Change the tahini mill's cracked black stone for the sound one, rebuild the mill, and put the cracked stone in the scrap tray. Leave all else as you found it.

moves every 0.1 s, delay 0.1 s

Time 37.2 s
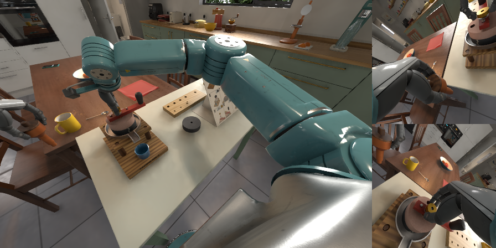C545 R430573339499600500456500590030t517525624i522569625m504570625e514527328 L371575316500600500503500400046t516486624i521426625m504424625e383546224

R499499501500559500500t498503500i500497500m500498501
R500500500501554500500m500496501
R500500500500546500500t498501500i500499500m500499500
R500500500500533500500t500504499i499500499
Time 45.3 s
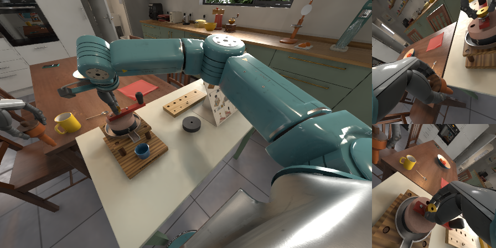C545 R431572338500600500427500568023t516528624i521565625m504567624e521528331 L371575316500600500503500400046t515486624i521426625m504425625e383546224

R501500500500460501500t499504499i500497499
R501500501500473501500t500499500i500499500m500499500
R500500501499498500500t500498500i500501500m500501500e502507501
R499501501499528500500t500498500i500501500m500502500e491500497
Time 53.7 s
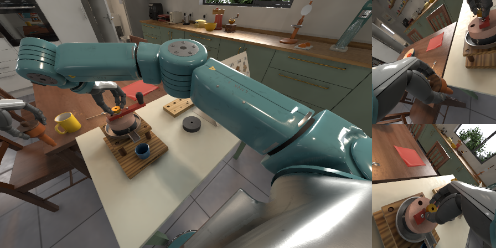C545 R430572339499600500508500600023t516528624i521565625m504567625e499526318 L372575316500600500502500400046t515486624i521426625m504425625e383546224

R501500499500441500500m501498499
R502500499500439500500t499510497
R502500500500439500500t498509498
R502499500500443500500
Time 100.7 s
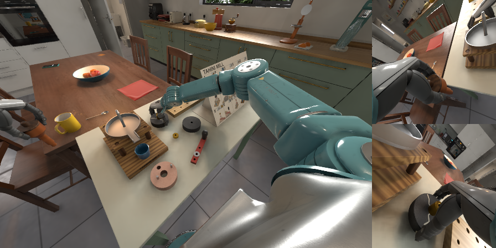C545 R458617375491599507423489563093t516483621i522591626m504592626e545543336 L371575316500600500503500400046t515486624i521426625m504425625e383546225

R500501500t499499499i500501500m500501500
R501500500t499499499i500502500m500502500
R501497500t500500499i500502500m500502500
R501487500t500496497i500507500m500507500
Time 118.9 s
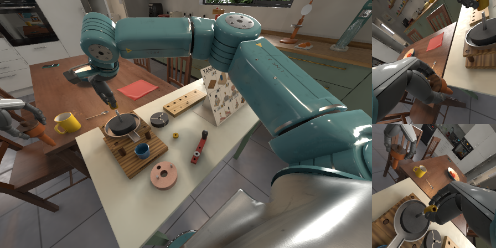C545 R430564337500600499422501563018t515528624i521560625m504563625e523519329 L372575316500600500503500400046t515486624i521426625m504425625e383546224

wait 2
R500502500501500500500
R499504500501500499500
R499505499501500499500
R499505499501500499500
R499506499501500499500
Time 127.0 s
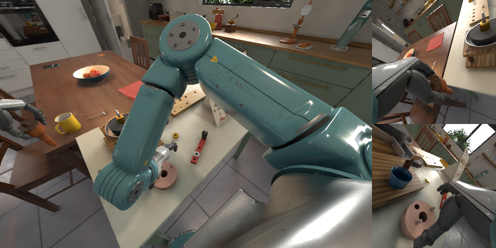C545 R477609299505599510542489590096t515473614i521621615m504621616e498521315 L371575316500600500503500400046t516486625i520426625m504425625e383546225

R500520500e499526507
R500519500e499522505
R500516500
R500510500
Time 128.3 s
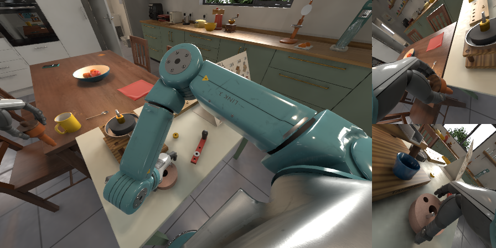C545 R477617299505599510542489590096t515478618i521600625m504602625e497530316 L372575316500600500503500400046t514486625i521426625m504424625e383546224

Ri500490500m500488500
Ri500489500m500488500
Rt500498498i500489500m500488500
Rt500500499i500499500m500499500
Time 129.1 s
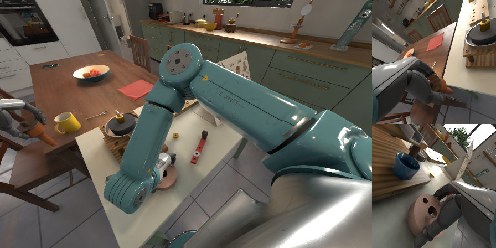C545 R477617298505599510542489590095t516481620i521590626m504591625e497530316 L372575316500600500503500400046t514486625i521426625m504424625e383546224

Rt500534506i499464494m500476496 Lt503473494
Rt497536503i499462493
Rt496535503
hold
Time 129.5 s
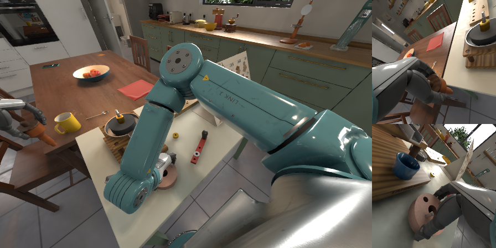C545 R477617299505599510542489590093t517484621i520591625m503592625e497530317 L372575316500600500503500400046t515486625i521426625m504424625e383546224

hold
R500488501t495534503i500462494
R498473503
R492458508
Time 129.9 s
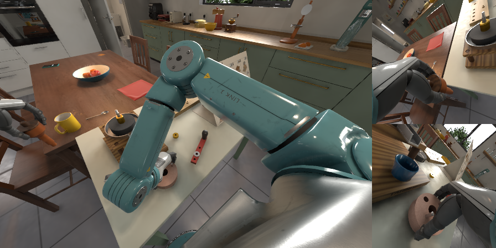C545 R476612299505599510542489590093t517484622i521592625m503592626e499527317 L372575316500600500503500400046t515486625i521426625m504424625e384546224

R487449512500500500500t495533503m502474496
R484446514
R484447514t495532503
R485448514e514463492
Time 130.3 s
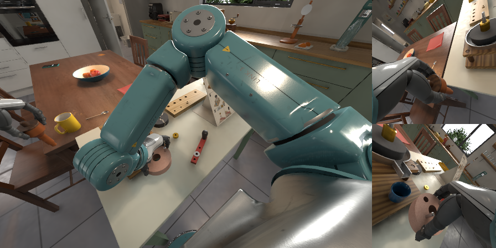C545 R470591305505599510542489590093t515485621i522592625m505593626e505513318 L372575316500600500503500400046t515486625i521426625m504424625e383546224

R485448514e513460487
R484448514500499500500e513468489
R483449515t496530503e511471487
R478456521e505476485
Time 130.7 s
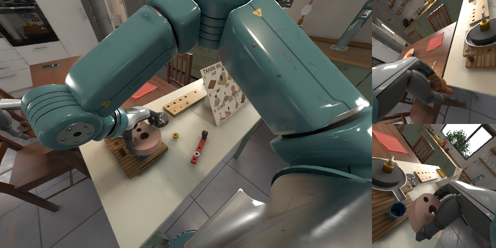C545 R462567312505599509541489590093t514485621i522592625m505593626e511499313 L372575316500600500503500400046t515486625i521426625m504424625e383546224

R472464526e497487487
R466479532e488503493
R462491536t497529503i498461494e480513495
R460498537501499501500e475523498
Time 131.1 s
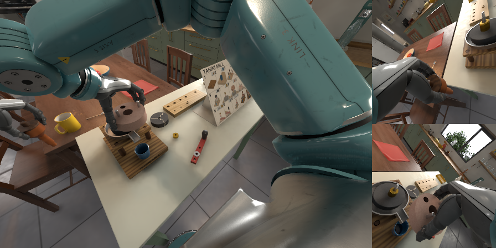C545 R448560326506599509541489590093t514485621i522592625m505593626e506499309 L372575316500600500503500400046t515486625i521426625m504424625e384546224

R460499537e473532500
R462499535t498528503e470538498
R466502531e471538493
R479509519e480532496 Le500500500
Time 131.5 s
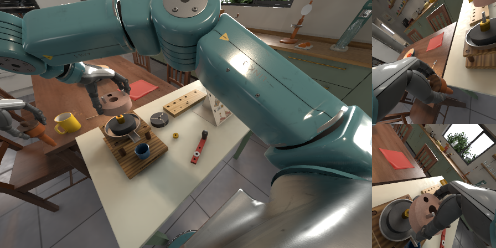C545 R434560338505599509541489591093t514485621i522592625m505593626e494513307 L372575316500600500503500400046t515486625i521426625m504424625e384546224

R491515508e491523502
R497511503e498510502
Re499504501
hold
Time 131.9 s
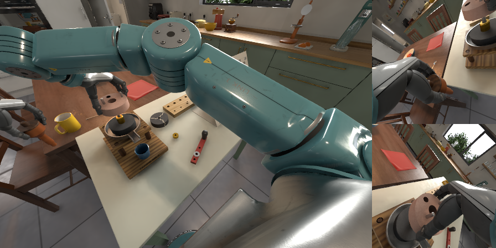C545 R431565341505599510541489591093t514484621i522592625m505593626e492520308 L372575316500600500503500400046t515486625i521426625m504424625e384546224

hold
R501498499t499527503i498460493m500473496
hold
hold
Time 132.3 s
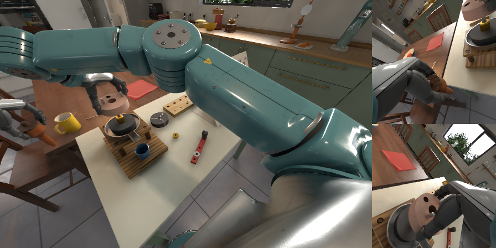C545 R431565341505599510541489591093t516484621i521592625m504592626e492520308 L372575316500600500503500400046t515486625i521426625m504424625e383546224

hold
hold
R500498499
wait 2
R501498499t495528503
hold
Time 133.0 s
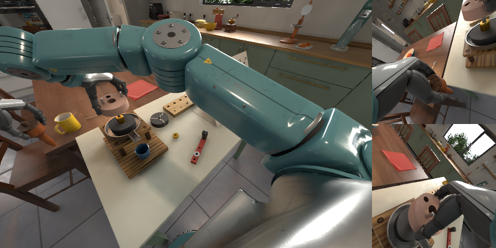C545 R431565341505599510541489591093t517484621i521592625m503592626e492520308 L372575316500600500503500400046t515486625i521426625m504424625e384546224

hold
R499507499498499498500
R499517499498498497500m502474497e497516502
R499522499498498497500e497519503
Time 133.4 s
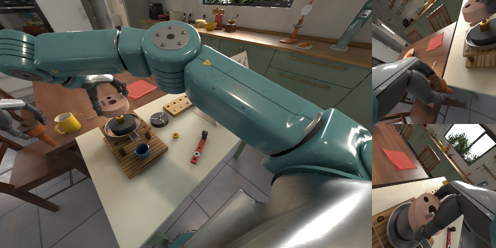C545 R431570340507599508539489592093t516484621i521592625m504592627e491523308 L372575316500600500503500400046t515486625i521426625m504424625e384546224

R500519500498498498500e497515503
R500515500e499513503
R500513500
R500514500
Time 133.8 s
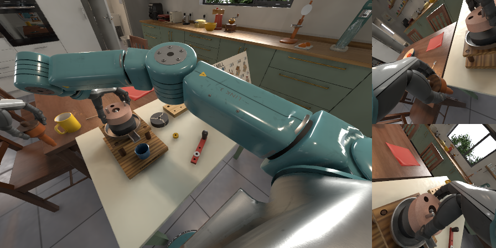C545 R431577340509599507537490592093t516484621i521592625m504592627e491529309 L372575316500600500503500400046t515486625i521426625m504424625e383546224

R500514499
R500513499
R500510499
R500506499
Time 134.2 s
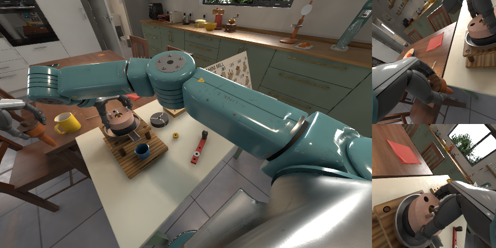C545 R431582340508599507537490592093t516484621i521592625m504592627e490532310 L372575316500600500503500400046t515486625i521426625m504424625e384546224

Rt495529503i499461494m501475496
hold
hold
hold
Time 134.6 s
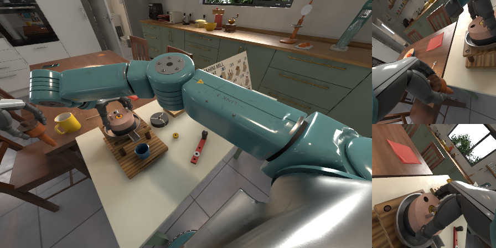C545 R431583340509599508537489592093t515484621i522592625m505592627e490532310 L371575316500600500503500400046t515486625i521426625m504424625e383546224

R501503500t498514503i499480500m500487499
Rt501500500i499500500m500499500
Rt500499499i500501500m500501500
R500502501t500498499i500501500m500501500
R500501501t500498498i500501500m500501500
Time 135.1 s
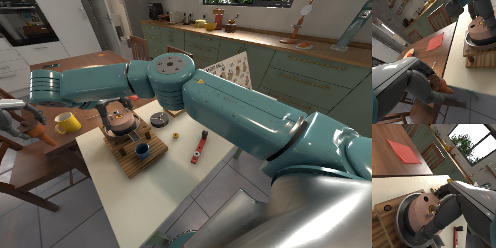C545 R431583340509599507537490592096t516482620i522594625m505594627e490532310 L372575316500600500503500400046t515486625i521426625m504424625e383546224

R500497500t500498498i500502500m500502500
R500485500t500494496i499509500m500513499
R500471500t499495497i499496500m499500499
R500458500500497500500t499506504i499488500m499491499
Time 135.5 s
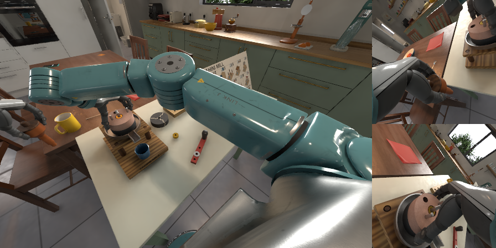C545 R431579340509599507537490592096t516478617i522601625m505601626e491529310 L372575316500600500503500400046t515486625i521426625m504424625e383546224

R503454500500493500500i500489500m500491499
R514471500499488500500t500507503i500492499m500491499
R525494499498484500500t500505502i500490500m500489500e541482531
R534510498498481500500t500508503i500489500m500488500e550487535
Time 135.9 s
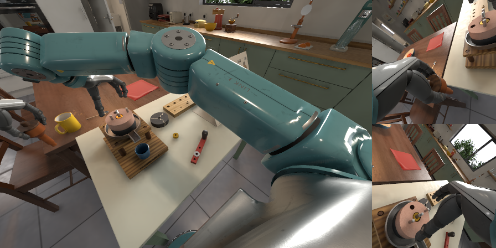C545 R436565340507599507522491597086t515485622i521584625m504588625e500520317 L371575316500600500503500400046t515486625i521426625m504424625e384546224

R538515496498481500500t500512503i500495500m500488500e552499534
R539517495498481500500t500512502i500496500m500495500e550507530
R539517496498481500500t500509501m500496500e552507525
R539517496498481499500t500510500e552507520
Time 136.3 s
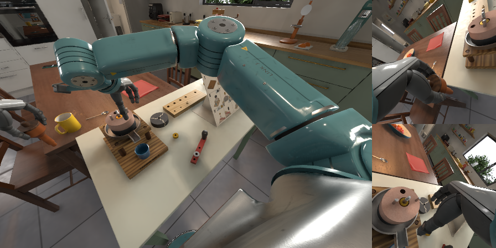C545 R450571339505600507497493600066t515497625i521578625m504578625e522520330 L371575316500600500503500400046t515486625i521426625m504424625e383546224

R539516496498481499500t500511500
R538516496498481500500t500510500
R538517496497481500500t500510500
R538517496497481500500t500511500
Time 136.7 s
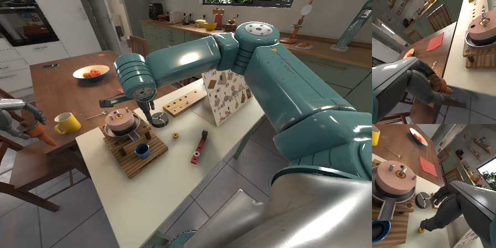C545 R467578337503600506470495595053t515508625i521576626m504576625e545524335 L371575316500600500503500400046t515486625i521426625m504424625e383546224

R539516496498482500500t501513499i500490499m500495499
R539516497498482500500t500500499i500499500m500499500
R538517497498481500500t500501500i500501500m500501500
R538517497498481500500
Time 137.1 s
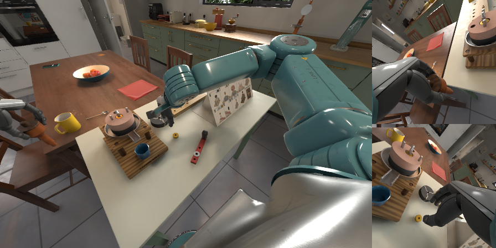C545 R485586336501600504442498581043t515516624i521573625m504574625e570531333 L371575316500600500503500400046t515486625i521426625m504424625e383546224

R538516496498481500500
R538516496498481500500i500501500
R539516497498481500500
R539516497498481500500
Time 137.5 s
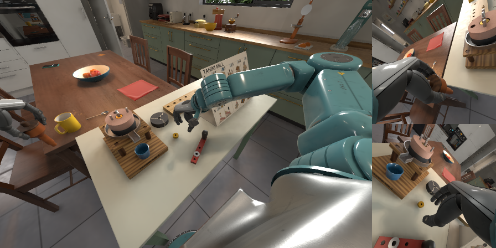C545 R499592334500600502424499565043t516517625i521575625m504576625e593538321 L372575316500600500502500400046t515486625i521426625m504424625e383546224

R537517497499482500500
R531518498499485500500
R523518499499489500500
R513520499499493499500
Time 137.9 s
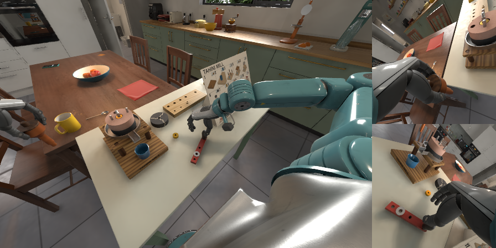C545 R514600333499600500410500543043t516517625i521576625m504576625e607542308 L371575316500600500503500400046t515486625i521426625m504424625e383546224

R505520500
R500513500
R500505500
hold
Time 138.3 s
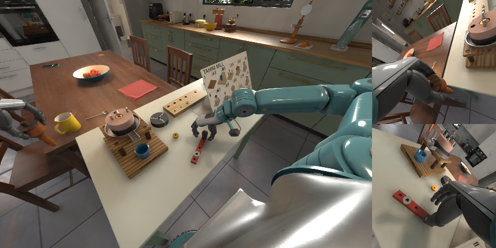C545 R516606333500600499409501541043t516517625i521576625m504576625e607542308 L372575316500600500503500400046t515486625i521426625m504424625e383546224

hold
R500500500
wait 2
R499509500
R499518500501500501500 Lt503472494m501510497
R499523499
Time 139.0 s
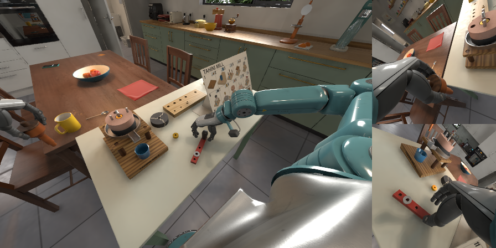C545 R515610333500600500409500541043t516517625i521576625m504576625e606542309 L372575316500600500503500400046t515486625i521426625m504424625e383546224

R499524499t500503500i500497500m500497500
R499522500t500509500i500492500m500492500
R500518500t500512500i500488500m500488500
R500510500t499512500i500488500m500488500
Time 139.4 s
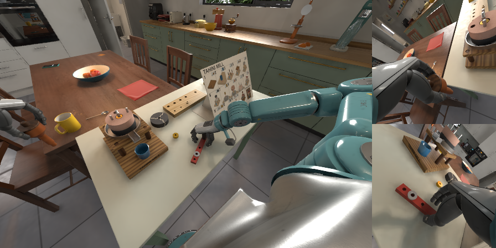C545 R515619333500600500409500541030t516524625i521569626m504569625e604543312 L372575316500600500503500400046t516486625i521426625m504425625e383546224

Rt500504499i500497499m500499499
Rt501511497i499493498m500497499
Rt502520493i499488496m500495498
Rt502525491i499484494m500492497
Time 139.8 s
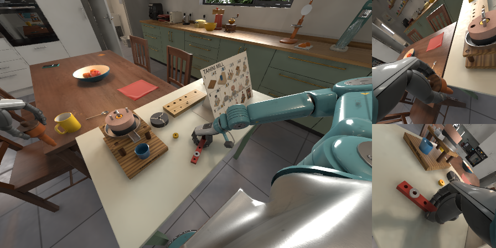C545 R515619333500600500409500541020t515530624i521565625m504566625e603543312 L372575316500600500503500400046t516486625i521426625m504425625e383546224

hold
Ri499483494m501491497
hold
hold
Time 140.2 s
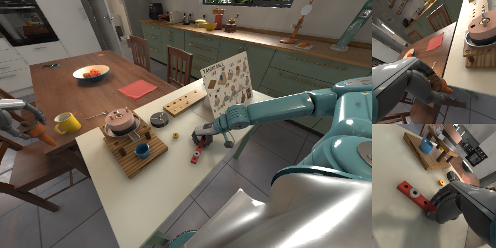C545 R515619333500600500409500541018t515531624i520564625m504564625e603543312 L372575316500600500503500400046t516486625i521426625m504425625e383546224

Rm500492497
hold
hold
R497487501500501500500
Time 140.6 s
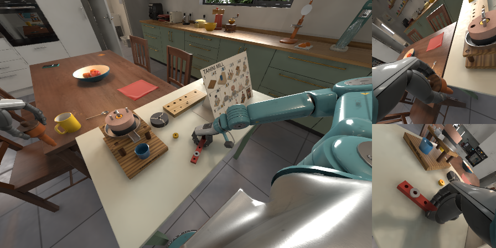C545 R515619333500600500409500541018t515531624i520564625m504564625e603543312 L372575316500600500503500400046t516486625i521426625m504425625e383546224

R492474502500502500500
R480466505500503500500
R468464507500505500500
R460462509500506500500e470487529
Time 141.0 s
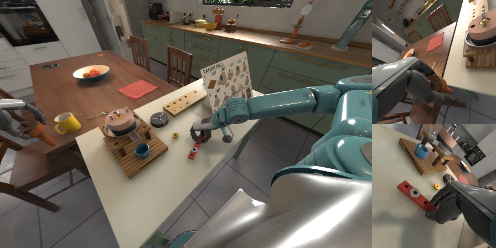C545 R507607335500600500411499545018t515531624i520564625m504564625e599542316 L371575316500600500503500400046t516486625i521426625m504425625e383546224

R459462509500506500500e465482529
R461462509501505500500
R461463508500505500500
R460463509500506500500
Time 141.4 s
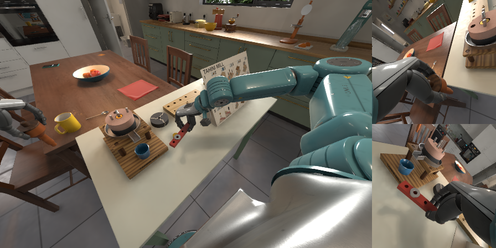C545 R490591338500600500415500552018t515531624i520564625m504564625e584534327 L372575316500600500503500400046t516486625i521426625m504425625e383546224

R460462509500506500500
R460462509501506500500
R461463509501506501500e459476509
R460464509500506501500
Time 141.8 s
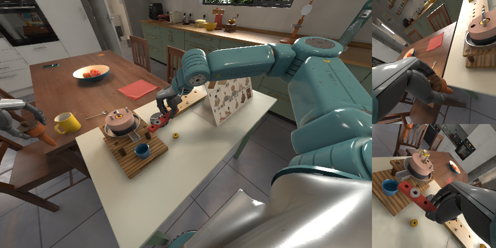C545 R473575342500600501420499560018t515531624i520564625m504564625e566525333 L372575316500600500503500400046t516486625i521426625m504425625e383546224

R459465509500506500500
R455472510500506500500
R452481511501506501500
R452491511501505501500
